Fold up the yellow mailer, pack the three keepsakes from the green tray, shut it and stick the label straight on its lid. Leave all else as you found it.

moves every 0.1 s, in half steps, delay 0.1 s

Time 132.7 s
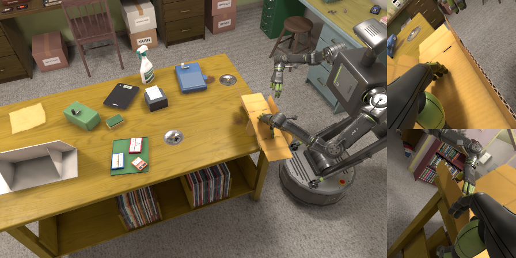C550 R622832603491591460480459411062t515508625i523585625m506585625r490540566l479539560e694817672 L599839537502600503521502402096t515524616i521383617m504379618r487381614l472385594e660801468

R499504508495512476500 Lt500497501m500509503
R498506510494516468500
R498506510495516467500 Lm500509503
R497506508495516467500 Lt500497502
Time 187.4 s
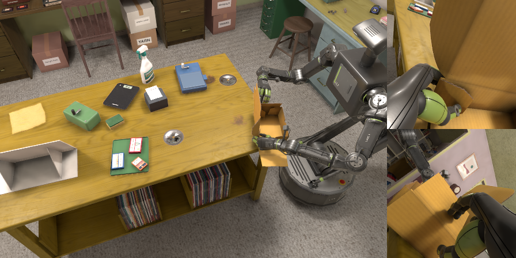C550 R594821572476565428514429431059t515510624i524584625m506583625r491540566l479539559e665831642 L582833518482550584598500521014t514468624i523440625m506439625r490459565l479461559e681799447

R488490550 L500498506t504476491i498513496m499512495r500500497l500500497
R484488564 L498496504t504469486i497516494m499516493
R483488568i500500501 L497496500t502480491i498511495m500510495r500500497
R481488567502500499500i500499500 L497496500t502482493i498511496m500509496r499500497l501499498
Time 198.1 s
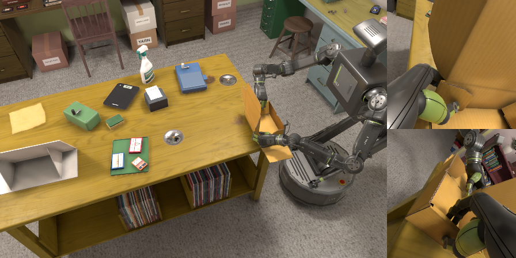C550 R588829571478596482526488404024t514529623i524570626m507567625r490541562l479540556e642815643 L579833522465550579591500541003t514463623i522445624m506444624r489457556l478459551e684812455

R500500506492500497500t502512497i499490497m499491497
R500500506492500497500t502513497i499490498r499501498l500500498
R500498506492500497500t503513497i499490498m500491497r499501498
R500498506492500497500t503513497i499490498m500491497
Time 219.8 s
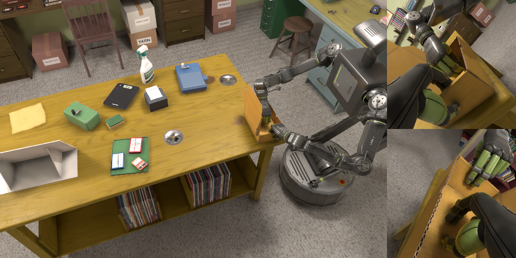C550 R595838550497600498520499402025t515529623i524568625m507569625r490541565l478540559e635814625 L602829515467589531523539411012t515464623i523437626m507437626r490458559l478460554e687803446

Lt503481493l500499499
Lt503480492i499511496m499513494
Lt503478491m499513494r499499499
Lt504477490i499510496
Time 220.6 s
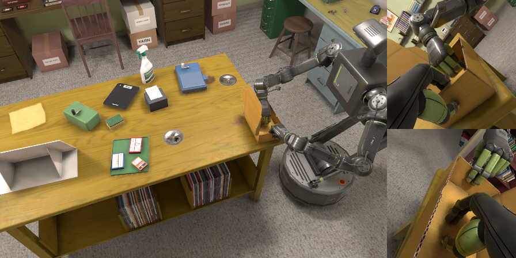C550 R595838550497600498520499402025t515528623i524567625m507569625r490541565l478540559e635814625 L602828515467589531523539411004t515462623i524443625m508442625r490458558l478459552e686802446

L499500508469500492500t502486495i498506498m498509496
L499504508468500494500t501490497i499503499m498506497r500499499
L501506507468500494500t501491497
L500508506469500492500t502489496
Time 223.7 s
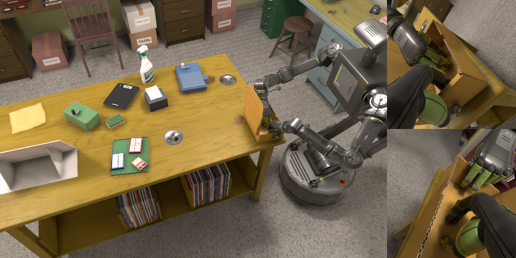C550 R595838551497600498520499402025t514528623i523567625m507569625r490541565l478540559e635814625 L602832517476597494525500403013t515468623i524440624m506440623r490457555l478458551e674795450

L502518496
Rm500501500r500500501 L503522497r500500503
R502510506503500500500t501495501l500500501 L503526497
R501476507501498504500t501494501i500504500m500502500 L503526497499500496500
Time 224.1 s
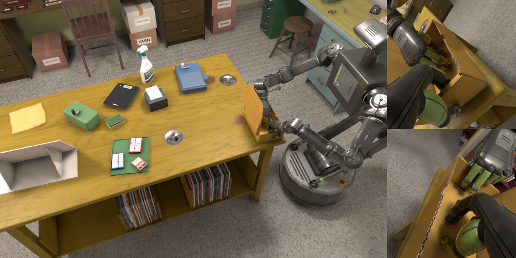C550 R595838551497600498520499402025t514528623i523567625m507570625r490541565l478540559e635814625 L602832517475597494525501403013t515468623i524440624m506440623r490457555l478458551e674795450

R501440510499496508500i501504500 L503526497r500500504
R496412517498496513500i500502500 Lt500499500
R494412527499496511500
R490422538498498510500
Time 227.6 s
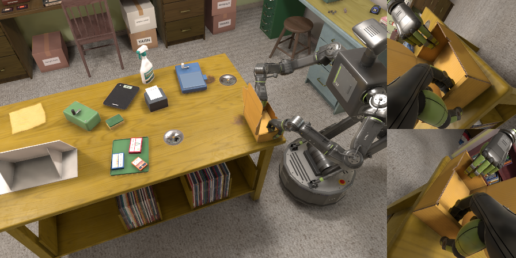C550 R587829573474596493526500404028t515525624i524568625m507568625r490541566l478539559e640812643 L601828516474596493525500403026t515474624i524433625m506433625r490459567l479461559e674794449

R498496494t500505500i500495500m500495500 L494498500500502497500t500495500i500504500m500505500
R498496494500502497500t500504500i500495500m500495500 L494498500t500496500i500504500m500505500
Rt500504500i500495500m500495500 Lt500496500i500504500m500505500
R502498499t500504500i500495500m500495500 L500498500t500496500i500504500m500505500
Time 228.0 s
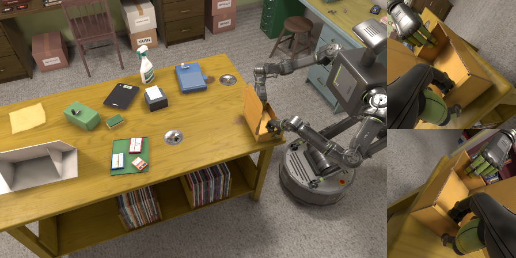C550 R587829572475597493525500403017t515531624i524562625m507562625r490541566l478539559e639812642 L600828516475597493524500403015t515469624i524438625m506439626r490459566l479461559e672793450

Rt500504500i500495500m500495500 Lt500496500i500504500m500505500
Rt500504500i500495500m500495500 Lt500496500i500504500m500506500
Ri500499500m500499500 Lt499500500i500504500m500500499
Rt500505498i499497498m499498498 Lt500497499i500501500m500503498
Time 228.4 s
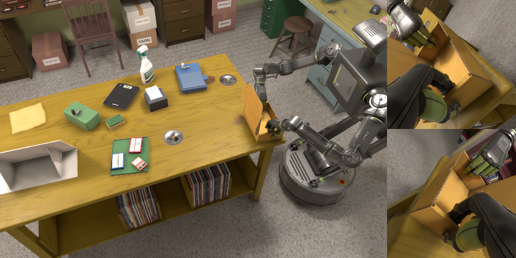C550 R587829572475597493525500403008t515535625i524557626m507557626r490541566l478539559e639812642 L600828516475597494524500403008t515465625i524442625m506443627r490459566l479461559e672793450

Rt501510496i499495497m499495497r500500497l501500498 Lt501491497i499503499m500505497r500500498l500500499
Rt501514495i498492497m499493496 Lt501485495i499505498m500508497r500500497l501500497
Rr500500497l501500497 Lt501485495i499506498m500508497
Rr500500497 Li499506497m499508496r500500497l501499497
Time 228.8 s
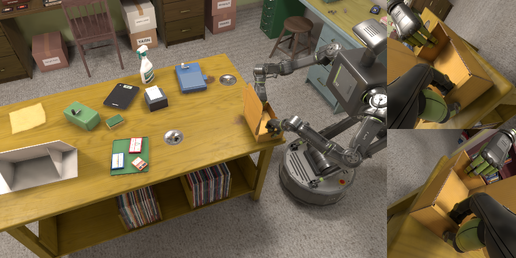C550 R586829572475597494525500403006t515536624i524557625m506557625r490541564l479539558e639812642 L600828516475597493524500403005t515464624i524443625m506444626r490459565l479461558e672793450

Rl501500498 Lr500500497l501500498
Rr500500497l500500498 Lm499508496l500500498
Lr500500497l500500498
Rr500500497l500500498
Lr500499497l500499498
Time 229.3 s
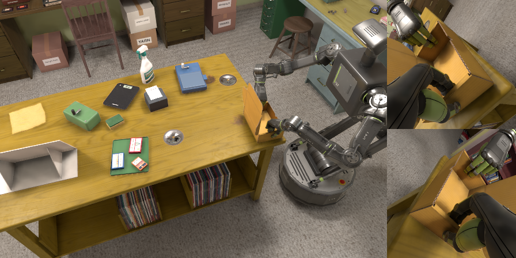C550 R587829572475597494525500403005t515537624i523557625m506557625r490540559l479540554e639812642 L600828516475597493524500403005t515464624i524443625m506444625r490460559l479460554e672793450

Rr500501497l500501498
R503492503 L503494503500502500500
R506472519500502500500 L503472516t502486495r500499498l500499498e487484503
R509452535r499501499l500501499 L502452533500502500500
R511454552498502501500 L504452550500502500500
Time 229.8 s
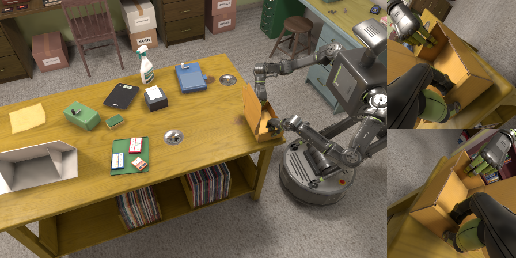C550 R587826573475597494524500403005t515537624i523557625m506557625r490541557l478541552e639811643 L600826517475597494523500403005t515463624i524443625m506444625r490459558l479459552e671792450

R511466565500504500500 L507464563500502500500i499506498r499499499
R512474569500504500500 L509472569500504500500
R512478566 L508476564
R511478552500502500500 L505478549
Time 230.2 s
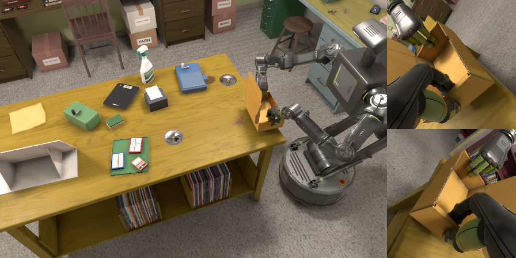C550 R589818588475597494522500402005t515537624i523557625m506557625r490542556l478541552e643807655 L601817532475597494521499402005t515463624i524443625m506444625r490458556l478459551e662789458

R508480533 L504480531
R503486513 L503488513
hold
L503498497501502502500
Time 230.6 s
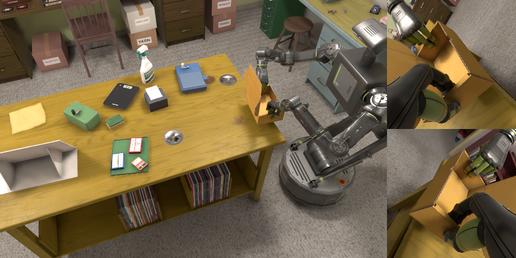C550 R590815594475597494521499402005t515537624i523557625m506557625r490542556l478541552e644806658 L601814538475597494521499402005t515463624i524443625m506444626r490457556l478459551e659788461

hold
L502498499500500500500
hold
hold
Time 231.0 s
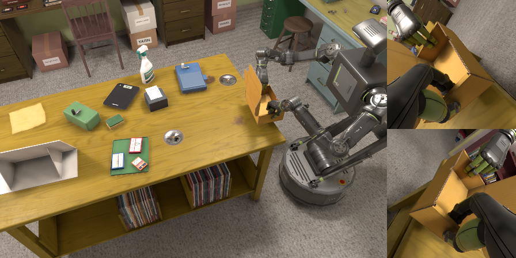C550 R590815594475597494521500402005t515537624i523557625m506557625r490542556l478541552e644806657 L601814538475597495520500402005t516463624i524443625m506444626r490457556l478459551e659788461

B501502498
B501505496
B502509493
B504513490
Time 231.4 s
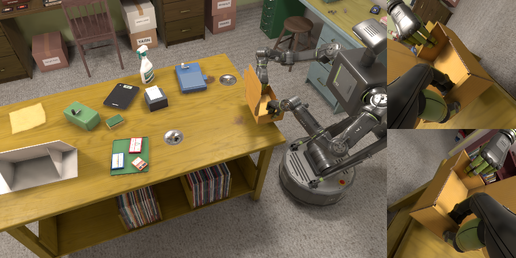C550 R590815594475597494520499402005t515537624i523556625m506557625r490542556l478541552e645806656 L601814538475597495519500402005t516463624i524443625m506444626r490457556l478459551e658788459

B505517487
B506521485
B507524482
B509527479
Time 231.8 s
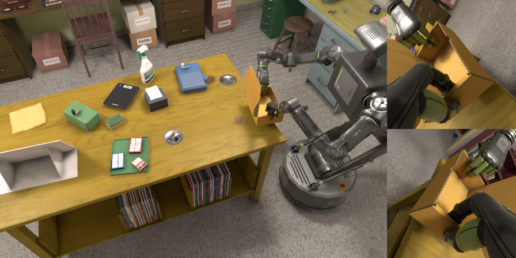C550 R591815591475597495517500401005t515537624i523556625m506557625r490542556l478541552e647806652 L599814535475597496516500401005t516463624i524443625m506444626r490457556l478459551e654788455

B510530476
B510534473
B511538471
B513540469
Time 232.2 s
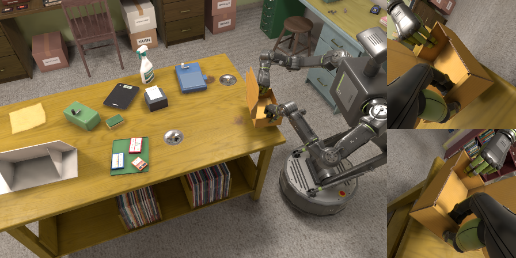C550 R592815586474597497509499400005t515537624i523556625m506557625r490542556l478541552e654806640 L596814529475597498508500400005t516463624i524443625m506444625r490457556l478459551e642788443

B514543467
B515546464
B516549461
B516551459
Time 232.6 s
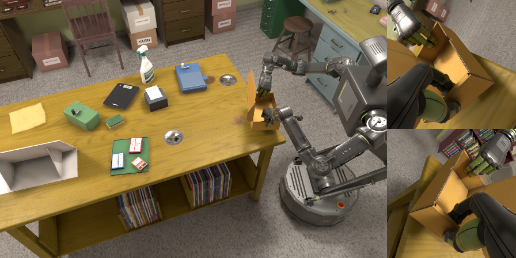C550 R592815579474597500498499400005t515537624i523556625m506557625r490542556l478541552e660806626 L590814522474597500497500400005t516463624i524443625m506444625r490457556l478459551e627788431

B517555457
B519557456
B520559455
B520561453
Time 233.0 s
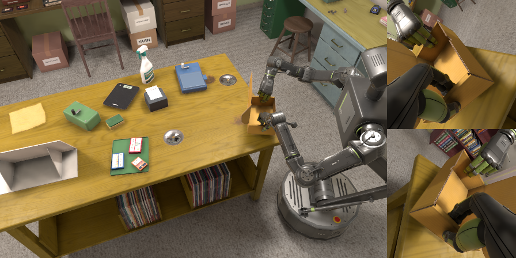C550 R593815571474597503487500401005t515537624i523556625m506557625r490542556l478541552e665806612 L584814514475597503486500401005t516463624i524443625m506444626r490457556l478459551e612788422

B520562451
Rt500512496m500494498r500501499 B521564449
B522566448
B523567448
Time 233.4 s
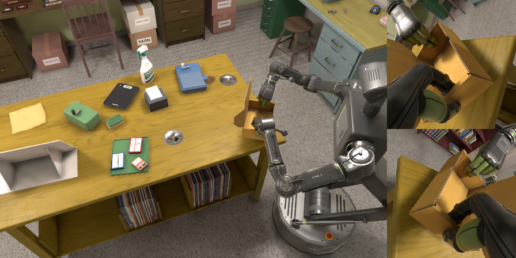C550 R591815561475597507472499404005t515537624i523556625m506557625r490542556l478541552e669806590 L574814506475597507471500404005t516463624i524443625m506444626r490457556l478459551e589788410

B523569446
R500498497 B523570445
B524571444
B525571444
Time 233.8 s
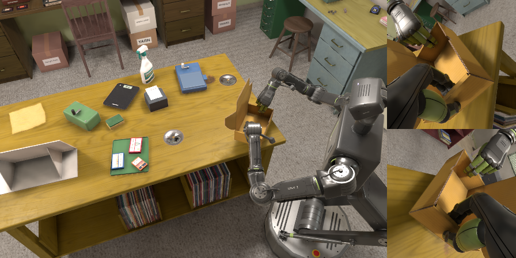C550 R588815550476597511457499410005t515537624i523556625m506557625r490543556l478541551e670806567 L562814499477597511456500410005t516463624i524443625m506444626r490457556l478459551e561788402

B525571444
B524572444
B524572444
B524572444
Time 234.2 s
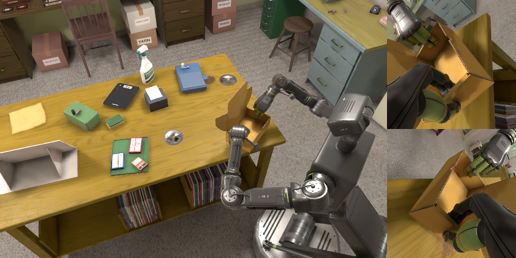C550 R582815538479597515440499420005t515537624i523556625m506557625r490543556l478541551e664806536 L547814493480597515439500420005t516463624i524443625m506444626r490457556l478459551e523788398

B524570445
B524569445
B524570445
B523570445
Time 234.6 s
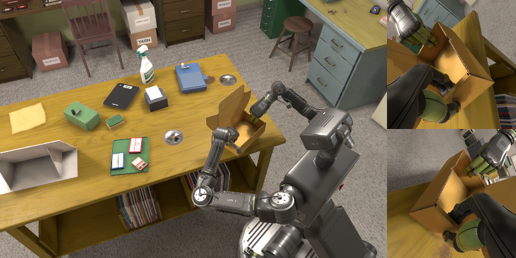C550 R576815530481597518429500430005t515537624i523556625m506557625r490543556l478541551e658806518 L535814490482597518428500430005t516463624i524443625m506444626r490457556l478459551e501788400

B522567447
B522567448
B522565449
B521563451
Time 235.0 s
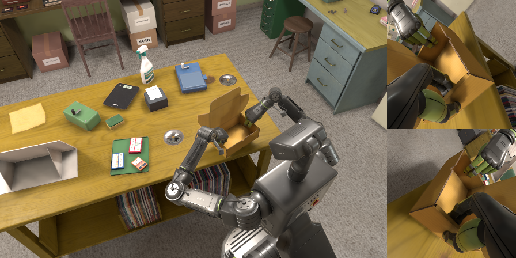C550 R568815522485597521418500442005t515537624i523556625m506557625r490543556l478541551e647806497 L521814490485597521418500443005t516463624i524443625m506444626r490457556l478459551e472788406

B521562451
B520559454
B519557455
B517555457
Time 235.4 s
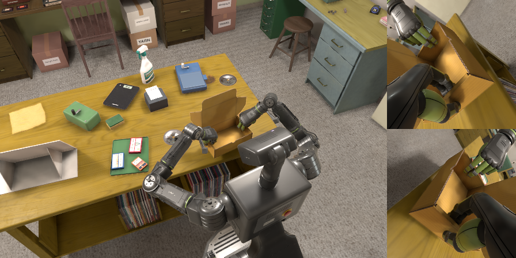C550 R558815515488597523410500457005t515537624i523556625m506557625r490543556l478541551e631806476 L506814492489597523409500458005t516463624i524443625m506444626r490457556l478459551e442788418

B517553459
L500496497 B516550461
B515547463
B514544465
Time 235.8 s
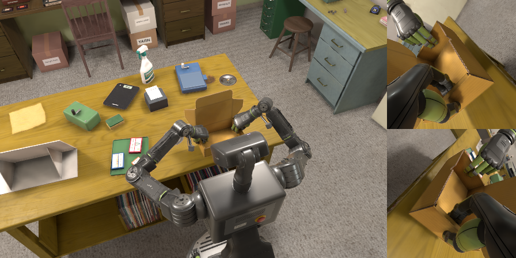C550 R552815512491597524406500467005t515537624i523556625m506557625r490543556l478541551e621806466 L497814494492597524405500468005t516463624i524443625m506444626r490457556l478459551e428788427

B513542468
B512539470
B511535472
B510532475
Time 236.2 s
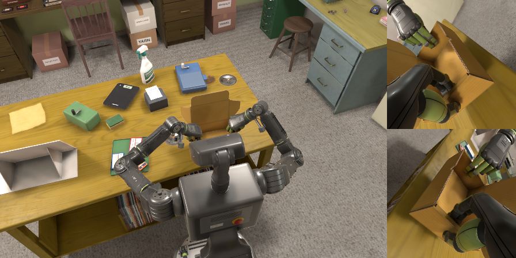C550 R544815509494597525403500478005t515537624i523556625m506557625r490543556l478541551e608806455 L488814497494597525402500479005t516463624i524443625m506444626r490457556l478459551e411788439

B509529478
B508525480
B507522483
B505519486
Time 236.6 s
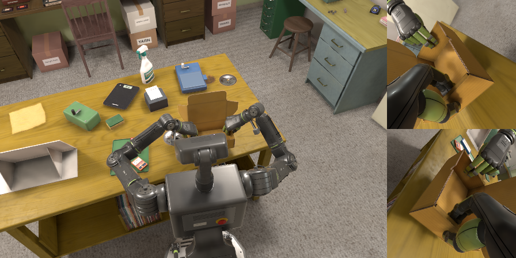C550 R540815508495597526401500483005t515537624i523556625m506557625r490543556l478541551e602806451 L484814500496597525401500484005t516463624i524443625m506444626r490457556l478459551e404788445

B504515489
B503510491
B502507494
hold
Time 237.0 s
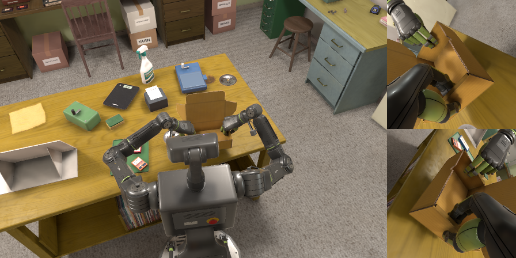C550 R538815508496597526401500487005t515537624i523556625m506557625r490543556l478541551e597806449 L481814501497597525401500488005t516463624i524443625m506444626r490457556l478459551e399788450

hold
hold
hold
Rt502512496m500493497
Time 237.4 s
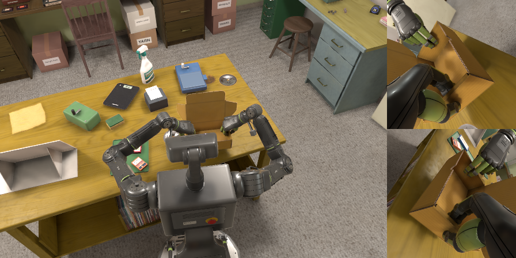C550 R538815508496597526401500487005t515537624i523556625m506557625r490543556l478541551e596806448 L481814501497597525401500488005t516463624i524443625m506444626r490457556l478459551e399788450

hold
hold
R506528495 L506528495
R512556492 L512556492
R509558495 L510558494
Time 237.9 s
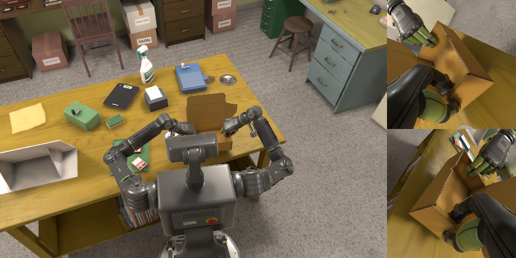C550 R539820507496597526401500487005t515537624i523556625m507557625r490543556l478541551e597807447 L482819501497597525401500489005t516463624i524443625m506444626r490457556l478459551e399789450

R503544497 L505544496
R500530497 L500530497
R499514498 L497516497
R499502498
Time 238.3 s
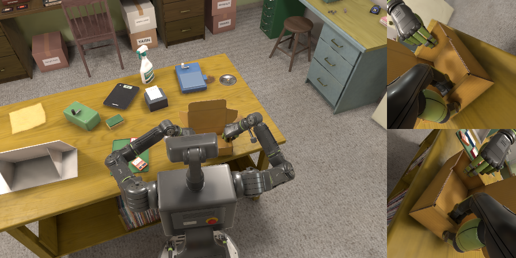C550 R540829507496597526401499487005t515537624i523556625m507557625r490543556l478541551e598810442 L483828501497597525401500488005t516463624i524443625m506444625r490457556l478459551e400795448

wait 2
Lm500507497r500499500
Lt501490497i499505498m500506498
Lt500497499i500502499m500502499r500500499
Lt500501500i500499500m499499500r500501500
Lt500503500i500497500m499497500
Lt500505500i500495500m500495500
Lt500517500i501482500m500485499r500501504l500501501
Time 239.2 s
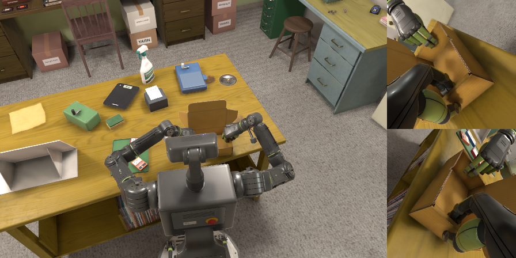C550 R540829507496597526401500487005t515537624i523556625m507557625r490543556l478541551e598810442 L483828501497597525401500488010t515466624i524441625m506441626r490458556l478459551e400795447

Lt500527500i499476501m500473499l500502505
Lt500534500i499465500m500471500r500501507l500501504
Lt500524500i499477500m500473500
Lt500516500i500486500m500483500r500501504l501501505
